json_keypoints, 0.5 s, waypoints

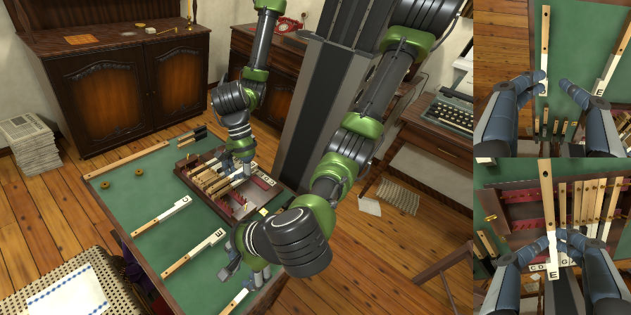R 462 35 869, 0 -9 -100, -1 -100 9, 6, tips 0 -12 144, 12 12 146, -12 12 146. L 652 254 864, 0 0 -100, -1 -100 0, 21, tips 0 19 146, 12 -18 147, -12 -18 146. Base. Camera 869 364 1397, -58 -47 -66, -70 71 11
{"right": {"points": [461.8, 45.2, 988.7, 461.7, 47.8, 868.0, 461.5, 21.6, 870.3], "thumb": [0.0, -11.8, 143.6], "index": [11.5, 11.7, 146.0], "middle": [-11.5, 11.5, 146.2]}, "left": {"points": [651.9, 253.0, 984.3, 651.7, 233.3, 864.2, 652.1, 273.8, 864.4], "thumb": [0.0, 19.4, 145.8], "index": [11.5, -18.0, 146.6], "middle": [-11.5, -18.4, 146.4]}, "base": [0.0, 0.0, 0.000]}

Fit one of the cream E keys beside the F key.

{"right": {"points": [446.4, 60.3, 977.8, 445.9, 59.7, 857.4, 445.7, 39.8, 859.2], "thumb": [0.0, 14.2, 128.7], "index": [11.5, -10.3, 134.6], "middle": [-11.5, -11.3, 134.5]}, "left": {"points": [664.8, 273.9, 952.3, 665.0, 254.6, 832.1, 665.4, 295.3, 832.4], "index": [11.5, -18.5, 146.7], "middle": [-11.5, -18.6, 146.2]}}
